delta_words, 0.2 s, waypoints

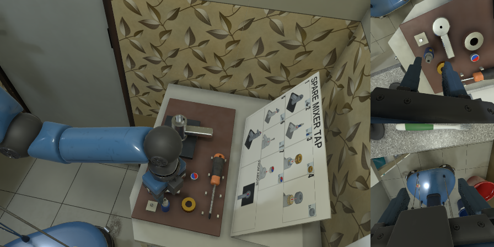R -129 645 9, 0 100 0, -16 0 -99, 94. L -32 679 293, -1 100 1, 69 0 72, 40. Base. Camera 786, 2 80 60, 100 -3 0

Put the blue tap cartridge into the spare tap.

R away 1 L right 3 down 9 near 4 cw 3 close 3
